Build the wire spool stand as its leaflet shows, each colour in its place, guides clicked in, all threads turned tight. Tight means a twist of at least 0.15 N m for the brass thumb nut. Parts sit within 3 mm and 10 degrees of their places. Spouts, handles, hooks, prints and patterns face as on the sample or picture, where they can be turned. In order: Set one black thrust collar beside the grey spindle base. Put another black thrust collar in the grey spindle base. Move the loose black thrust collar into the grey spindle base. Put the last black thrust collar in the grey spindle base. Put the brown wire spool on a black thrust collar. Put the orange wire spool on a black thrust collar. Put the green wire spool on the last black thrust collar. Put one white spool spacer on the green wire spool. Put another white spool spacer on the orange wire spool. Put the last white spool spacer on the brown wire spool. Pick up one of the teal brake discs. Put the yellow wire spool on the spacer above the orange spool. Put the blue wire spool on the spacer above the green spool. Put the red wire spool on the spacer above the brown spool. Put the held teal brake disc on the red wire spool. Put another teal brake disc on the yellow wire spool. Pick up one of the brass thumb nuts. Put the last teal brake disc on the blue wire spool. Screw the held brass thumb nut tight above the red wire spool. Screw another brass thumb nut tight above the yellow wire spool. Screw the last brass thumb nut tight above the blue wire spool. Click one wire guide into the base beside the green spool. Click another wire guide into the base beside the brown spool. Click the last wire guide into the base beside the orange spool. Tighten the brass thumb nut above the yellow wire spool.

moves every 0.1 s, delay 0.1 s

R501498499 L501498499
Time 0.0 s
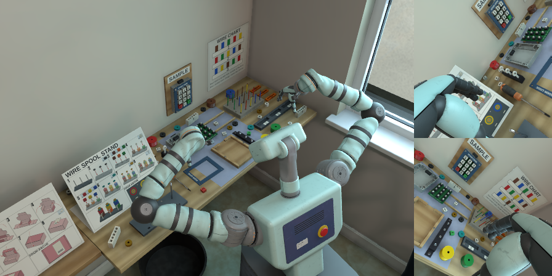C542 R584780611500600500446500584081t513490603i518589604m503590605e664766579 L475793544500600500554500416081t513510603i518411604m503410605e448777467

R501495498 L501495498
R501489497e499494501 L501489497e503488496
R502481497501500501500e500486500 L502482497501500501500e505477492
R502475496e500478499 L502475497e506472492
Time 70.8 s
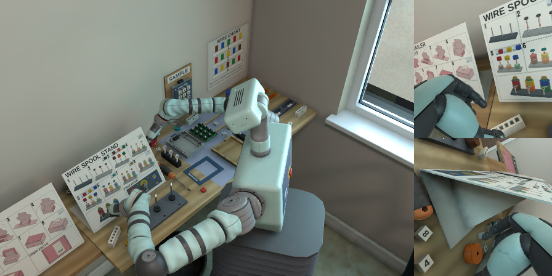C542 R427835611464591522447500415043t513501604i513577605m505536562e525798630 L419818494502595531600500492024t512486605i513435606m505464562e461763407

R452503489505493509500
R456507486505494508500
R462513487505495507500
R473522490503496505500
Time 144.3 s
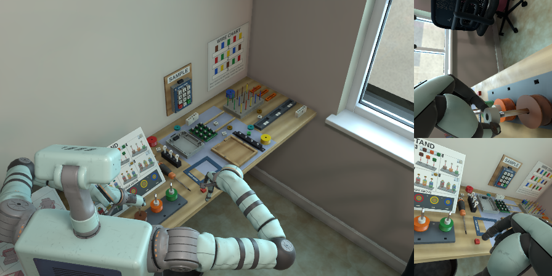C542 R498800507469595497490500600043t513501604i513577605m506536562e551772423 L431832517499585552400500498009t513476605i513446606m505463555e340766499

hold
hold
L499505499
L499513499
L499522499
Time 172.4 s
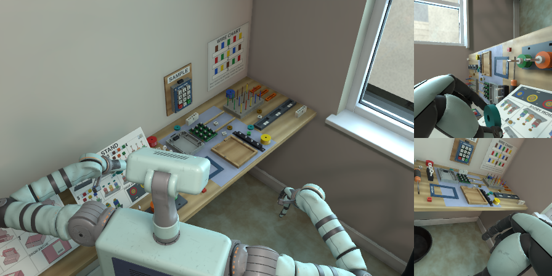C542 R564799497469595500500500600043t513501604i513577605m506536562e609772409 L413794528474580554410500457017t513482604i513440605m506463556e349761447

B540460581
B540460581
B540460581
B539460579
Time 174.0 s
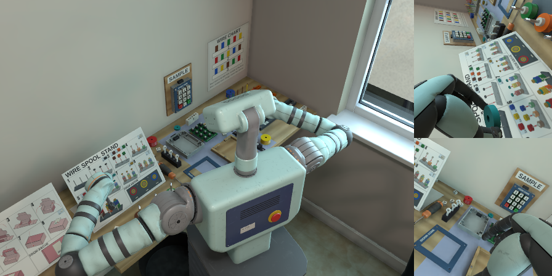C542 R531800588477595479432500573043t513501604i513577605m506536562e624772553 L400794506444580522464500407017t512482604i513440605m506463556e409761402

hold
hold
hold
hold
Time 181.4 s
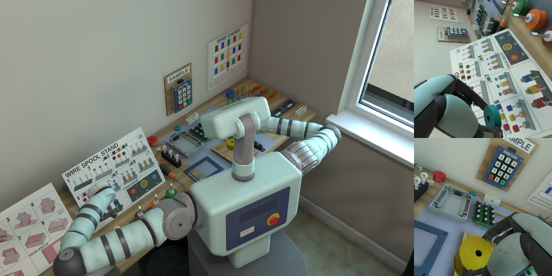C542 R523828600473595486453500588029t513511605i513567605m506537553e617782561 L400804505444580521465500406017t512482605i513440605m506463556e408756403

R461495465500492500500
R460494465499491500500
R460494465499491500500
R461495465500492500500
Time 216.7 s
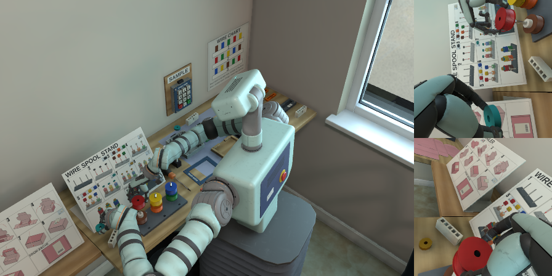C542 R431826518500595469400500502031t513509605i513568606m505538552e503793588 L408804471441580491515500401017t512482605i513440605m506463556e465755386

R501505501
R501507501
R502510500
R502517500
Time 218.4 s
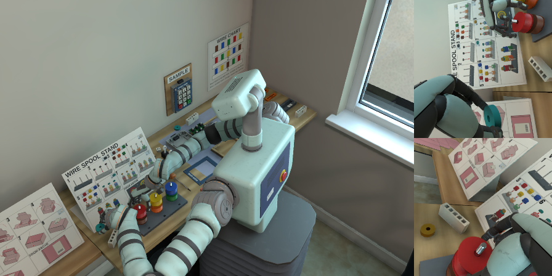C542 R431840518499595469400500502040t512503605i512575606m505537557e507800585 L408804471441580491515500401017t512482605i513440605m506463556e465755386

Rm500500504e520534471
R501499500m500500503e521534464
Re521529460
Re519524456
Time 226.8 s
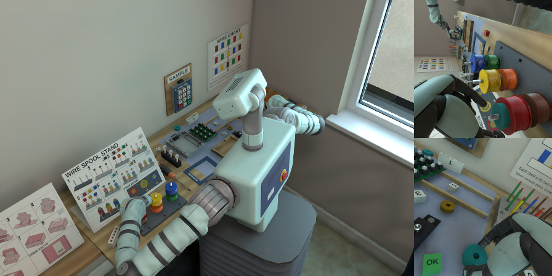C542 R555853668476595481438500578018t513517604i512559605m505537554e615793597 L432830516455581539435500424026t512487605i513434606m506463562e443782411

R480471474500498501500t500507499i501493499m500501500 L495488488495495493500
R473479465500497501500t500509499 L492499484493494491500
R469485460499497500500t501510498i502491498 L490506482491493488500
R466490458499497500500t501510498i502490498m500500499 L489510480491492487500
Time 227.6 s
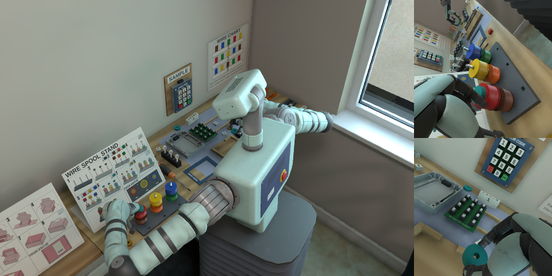C542 R529840636478595480432500573018t513517604i512558605m505537553e619791593 L425835500482598510454500411026t512487605i513434606m506463562e441773409

R467491458499496501500 L490517481494493487500
R467491458499496501500 L492523484495494489500
R467492459500497500500 L495530489496495492500
R467492459500497500500 L497533493497497496500
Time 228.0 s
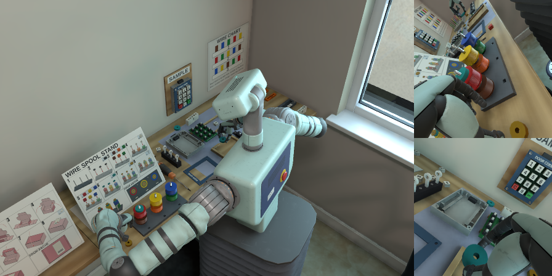C542 R514837617479595479428500570018t513517604i513558605m505537553e612799594 L422846493499600501462501407026t512487605i513434606m506463562e441777411

R467492459499497500500e471526502 L499525497
R467492459499497501500 L501514499500500500500
R468491458500496501500 L501505499
R468491458500496500500
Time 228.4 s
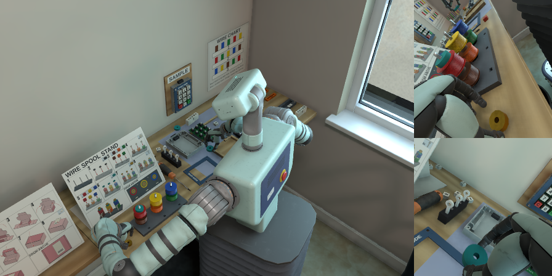C542 R499834599479595478425499566018t513517604i513558605m505537553e598811594 L421854492500600500463501407026t512487605i513434606m506463562e442782413

R468492459499497500500
R467492459499497500500
R467492459500496500500
R468492459500496500500
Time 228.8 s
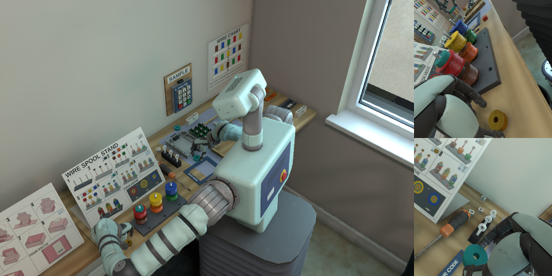C542 R484831580481595477422500562018t513517604i513558605m505537553e577821591 L421854492500600500463500407026t512487605i513434606m506463562e442782413

R468492459499497500500
R468492459499497501500
R468492459500497501500
R468492459500496500500
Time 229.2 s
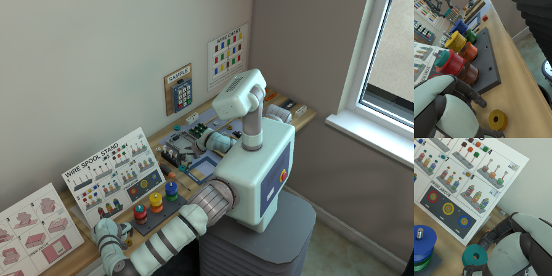C542 R469829562482595476419500559018t513517604i513558605m505537553e555827580 L421854492500600500463500407026t512487605i513434606m506463562e442782413

R468491459499496500500e454496489
R468491459499497501500e452487504
R469492461500497501500e451481510
R471494464499497500500e453477510
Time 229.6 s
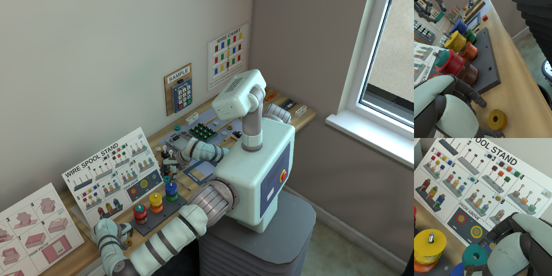C542 R454825543483595475416500554018t513517604i513558605m505537553e534822578 L421855492500600500463500407026t512487605i513434606m506463562e442782412

R477498471499498500500e462477511
R484503479499498501500e473480511
R493508489e488489509
R499509498
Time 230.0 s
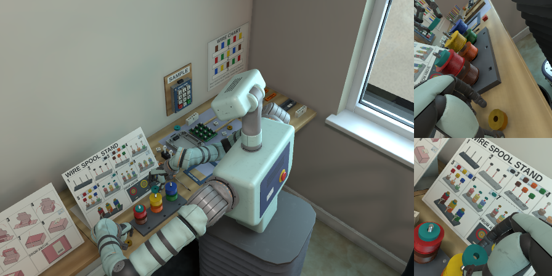C542 R446827533484595474415500552018t513517604i513558605m505537553e522815582 L421855492500600500463500407026t512487605i513434606m506463562e442782412

R501505501t501509498i501493499
Rt501506499i501496500
Rm500500501
Rt500505499m500500502
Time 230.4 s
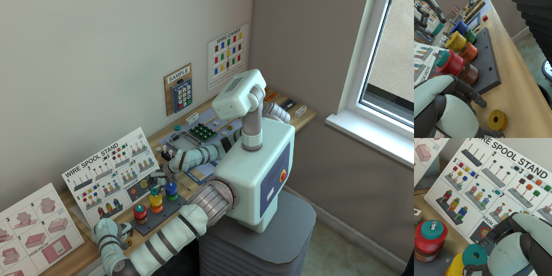C542 R446829533484595474415500552018t513518604i513560606m505537553e522815582 L421854492500600500463500407026t512487605i513434606m506463562e442782412

hold
hold
R502499501 L502498501
L502498502
R502498501 L502498501
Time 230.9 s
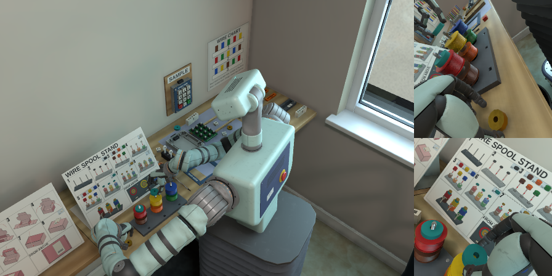C542 R446829533484595474415500552018t513518604i513560606m505537555e522815583 L421854492500600500463500407026t512487605i513434606m506463562e442782413

hold
hold
R502500500 L502503500t500499500i500502500
R502502500 L502506500t500497500i500504500
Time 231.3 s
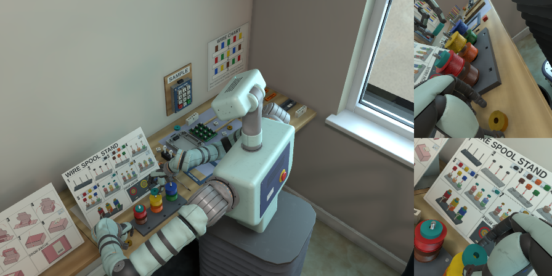C542 R446829533484595474415500552018t513518604i513560606m505537555e523815583 L421855492500600501463500407026t512487605i513434606m506463562e442783413

R502504501 L501507501500499500500t501493499i501508499m500500499
R502506501 L501507501t500496500i500503500m500500501
R501507500 L501504500t500496500i500506500
R501508500 L501501500t500497500
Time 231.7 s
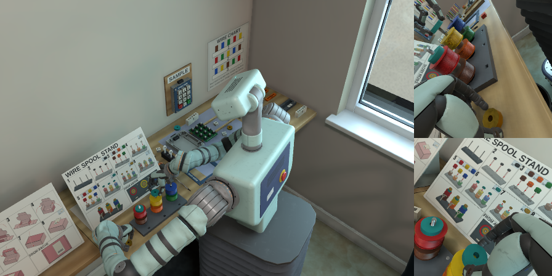C542 R446832534484595474415500552018t513518604i513560606m505537555e524815583 L422858492500600500464501407018t513482604i513440605m506464562e443785413

R502508500 Lt500496500i500506500
R502508500t500504500i500495499m500500501 Lt500501500i500502500
R501505501t500501500i500498500 Lt500497499i500505498m500500499
Rt500499500i500501500m500500499 Lt500492498i501509497m500500497
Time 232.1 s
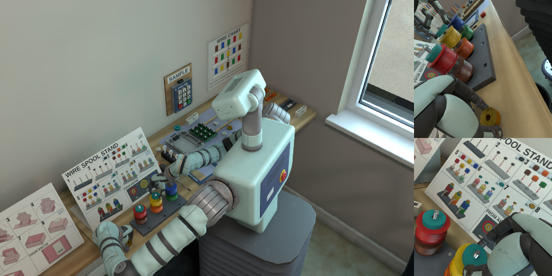C542 R446836533484595474415500552019t513517604i513560606m505537556e525816584 L422859492500600501464501407016t513482605i513443606m506464563e443785413

R501499500t500499500i500502500m500500499 Lt501488498i502510497
Rt500498500i500502500 Lm500500497
Rt500498500i500503500 Lt501489498m500500497
Rt500495500i500507500m500500501 Li501510498
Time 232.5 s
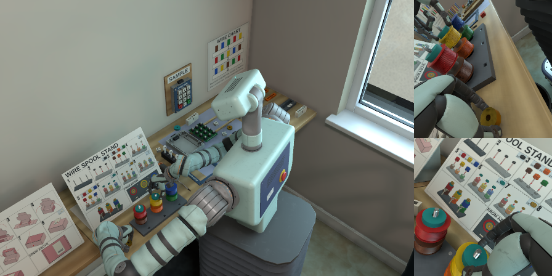C542 R446836533484595474415500552022t513515605i513562606m505537555e525816584 L421859492500600501464501407013t513480604i514445605m506463559e443785413

Rt500497500i500505500m500499504 Lm500500497
Ri500503499m500500505
Ri500500499m500500505
R501494501t500498500i500502500 Li501510497m500500498
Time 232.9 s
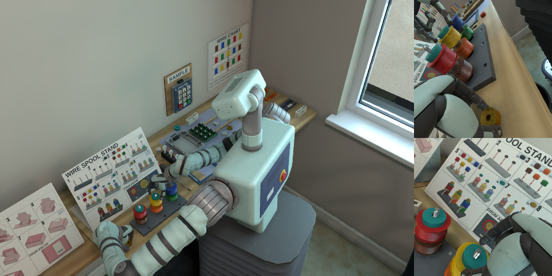C542 R446836533484595474415500552027t513512605i513567605m505537559e525816584 L422859492500600501464501407013t513480604i513445606m506463556e443785413

R502488501m500500502
R502479504501500499500i500501500e494495501
R502472510502499499500m500500501e489490508 Lm500499498
R503475520503498498500e493488517
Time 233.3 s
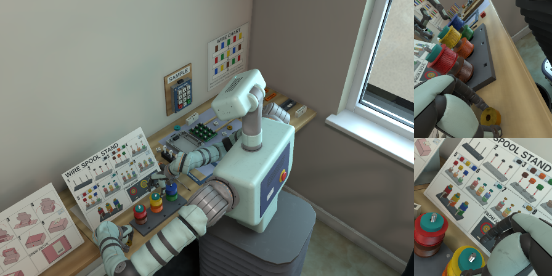C542 R447829535484595474414500552029t513511605i513569605m505537562e522814585 L421859492500600501464501407013t513480604i513445605m506463554e443785414

R504484532505497497500e501488523
R505494541506495497500
R506502547507494496500
R506505549508495496500
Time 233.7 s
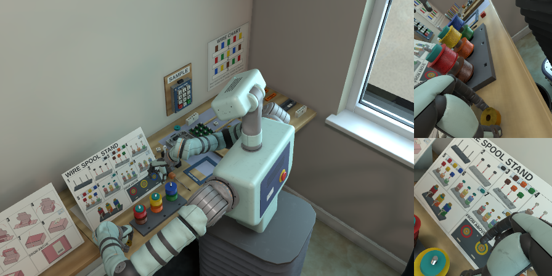C542 R448825550490598481411500546029t513511605i513568605m505537562e526808597 L421859492500600501464501407014t513480604i513445605m506462553e443785414

R505505549508495496500
R506506549508494496500
R506506549508494497500
R506506548508495497500
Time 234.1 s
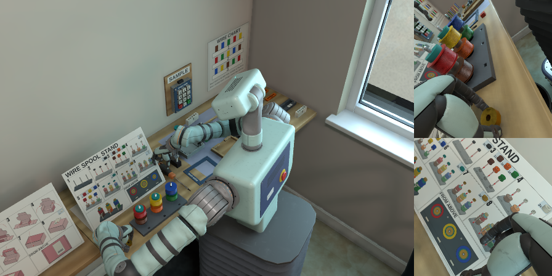C542 R450828572497600493408500538029t513511605i513568605m505537562e534802609 L421859492500600501464501407014t513480604i513445605m506462553e443785413

R506506549508495497500
R506506549508495497500
R506506549509494498500
R506505548509494498500
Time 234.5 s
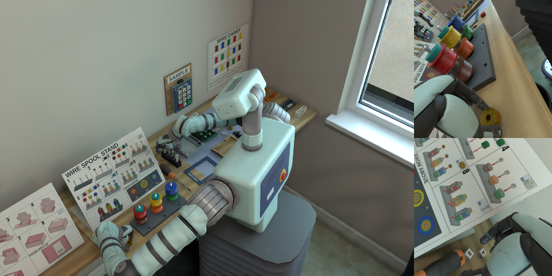C542 R453831595502600505405500530029t513511605i513568605m505537562e542796617 L422859492500600501464501407014t513480604i513445605m506462553e443785413

R507505548508495498500
R507506548508495498500e513485512
R507507548509495498500
R506506549509494498500
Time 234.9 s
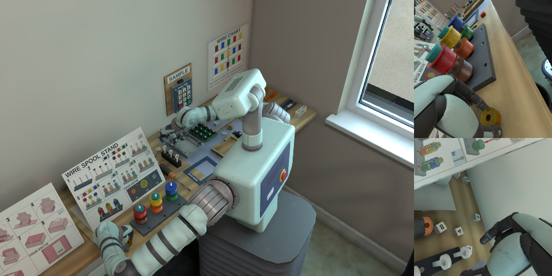C542 R455835617504598518402500522030t513511605i513568605m505537562e549790623 L422859492500600501464501407014t513480604i513445605m506462553e443785413

R506506549509494499500
R506506548509495499500
R507506547509495499500
R507505548509494499500
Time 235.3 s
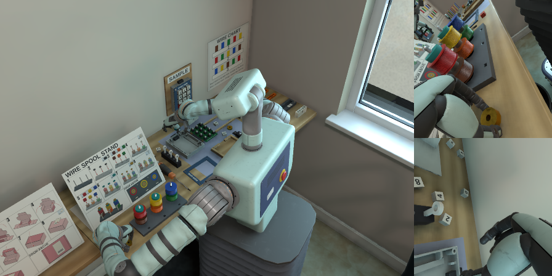C542 R457838639504595531401500514030t513511605i513568605m505537562e552786625 L422859492500600500464500407014t513480604i513445605m506462553e443785413

R506506548509494499500
R506511544508495500500
R506517539508496500500
R504524529506497500500
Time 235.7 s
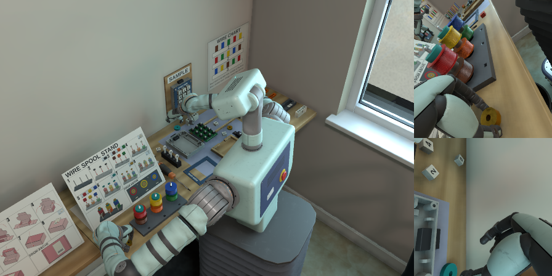C542 R460843660502590543400500505030t513511605i513568605m505537562e551785625 L422859492500600500464500407014t513480604i513445605m506462553e443785413

R503530517503498500500
R502526507502499500500
R501517500
R500508498
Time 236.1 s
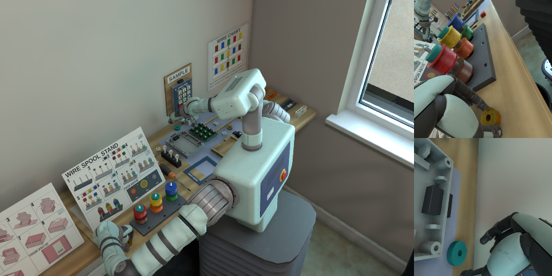C542 R461854667501588547400500503030t513511605i513568605m505537562e547789623 L422859492500600500464500407014t513480604i513445605m506462553e443785413

hold
hold
R501498499
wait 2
R500498498
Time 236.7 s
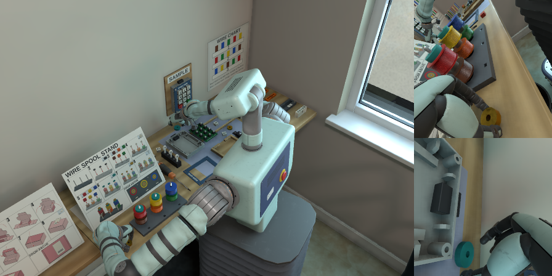C542 R460856667501588547400500503030t513511605i513568605m505537562e547790622 L422859492500600500464500407014t513480604i513445605m506462553e443785413

hold
hold
R501502499t500501500i500498500
R501506499t500504500i500496500
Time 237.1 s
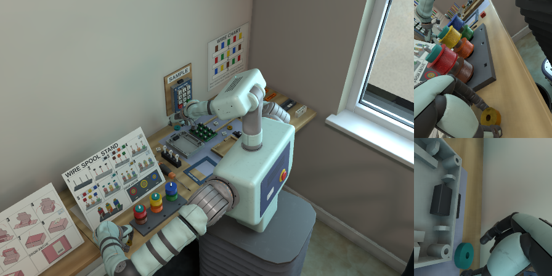C542 R460856667501588547400500503029t513511605i513568605m505537562e546790622 L422859492500600500464500407014t513480604i513445605m506462553e443785413

R500507499t500501500i500499500
R501506499t500504500i500496500
R501503500t500502500i500498500
R501501500t500504500i500495500
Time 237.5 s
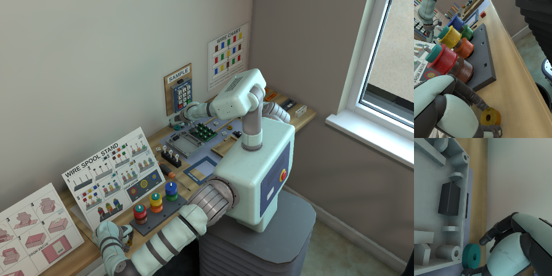C542 R460859667501588547400500503025t513514605i513565605m505537562e545791621 L422859492500600500464500407014t513480604i513445605m506462553e443785413

Rt500504500i500495500
Rt500505500i500495500
Rt500505500i500495500
Rt500505500i500495500
